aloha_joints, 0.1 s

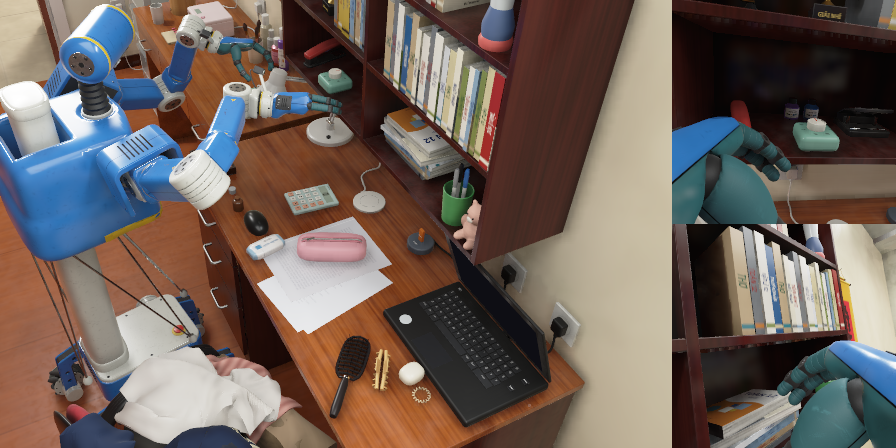R joints 9 118 17 137 42 -90 145, 503 -383 483, 88 -13 -45, 9 -89 45, 64, tips 15 7 125, 21 86 125, 4 87 125. L joints 54 28 -11 125 48 -92 79, 531 0 400, 13 -76 -64, -99 -5 -14, 64, tips 15 -7 125, 21 -86 125, 4 -86 125. Torso joints 538. Camera -346 -1575 1399, 44 60 -66, 81 -59 1
[0.946, 0.487, -0.191, 2.184, 0.829, -1.600, 1.384, 0.67, 0.015, -0.007, 0.125, 0.021, -0.086, 0.125, 0.004, -0.086, 0.125, 0.160, 2.056, 0.291, 2.399, 0.739, -1.578, 2.535, 0.67, 0.015, 0.007, 0.125, 0.021, 0.086, 0.125, 0.004, 0.087, 0.125, 0.538]

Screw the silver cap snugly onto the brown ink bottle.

[0.947, 0.493, -0.242, 2.218, 0.822, -1.682, 1.429, 0.46, 0.015, -0.018, 0.125, 0.021, -0.074, 0.125, 0.004, -0.074, 0.125, 0.223, 1.836, 0.297, 2.432, 0.744, -1.553, 2.343, 0.58, 0.015, 0.011, 0.125, 0.021, 0.084, 0.125, 0.004, 0.086, 0.125, 0.538]
